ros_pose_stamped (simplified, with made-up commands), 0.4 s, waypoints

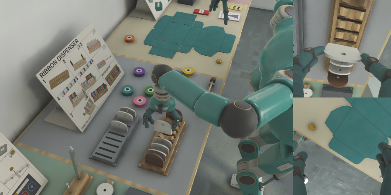R 379 -402 983, 0 1 -100, 57 -82 -1, 126, tips 0 -75 146, 12 74 147, -12 74 147. L 469 342 900, -2 0 -100, -100 -8 2, 72, tips 0 42 145, 12 -38 146, -12 -54 147. Base. Camera 284 1079 1750, 23 -69 -68, -95 -31 -1
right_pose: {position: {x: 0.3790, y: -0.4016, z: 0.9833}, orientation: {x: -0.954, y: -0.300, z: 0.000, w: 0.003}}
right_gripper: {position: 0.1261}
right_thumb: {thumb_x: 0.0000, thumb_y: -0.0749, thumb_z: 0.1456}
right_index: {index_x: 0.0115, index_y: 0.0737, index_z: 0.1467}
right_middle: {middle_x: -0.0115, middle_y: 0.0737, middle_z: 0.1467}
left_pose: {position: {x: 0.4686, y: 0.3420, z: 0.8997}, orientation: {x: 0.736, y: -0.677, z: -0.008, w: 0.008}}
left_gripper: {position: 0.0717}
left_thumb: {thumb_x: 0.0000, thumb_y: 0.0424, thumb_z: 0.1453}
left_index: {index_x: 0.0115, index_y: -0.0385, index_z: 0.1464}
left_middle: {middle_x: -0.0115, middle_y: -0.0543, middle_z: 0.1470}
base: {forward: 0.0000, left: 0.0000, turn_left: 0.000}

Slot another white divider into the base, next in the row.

right_pose: {position: {x: 0.3795, y: -0.4011, z: 0.9832}, orientation: {x: -0.954, y: -0.301, z: 0.001, w: 0.001}}
right_middle: {middle_x: -0.0115, middle_y: 0.0736, middle_z: 0.1468}
left_pose: {position: {x: 0.4608, y: 0.3408, z: 0.8707}, orientation: {x: 0.736, y: -0.676, z: -0.022, w: 0.024}}
left_gripper: {position: 0.0568}
left_thumb: {thumb_x: 0.0000, thumb_y: 0.0297, thumb_z: 0.1441}
left_index: {index_x: 0.0115, index_y: -0.0185, index_z: 0.1427}
left_middle: {middle_x: -0.0115, middle_y: -0.0546, middle_z: 0.1470}
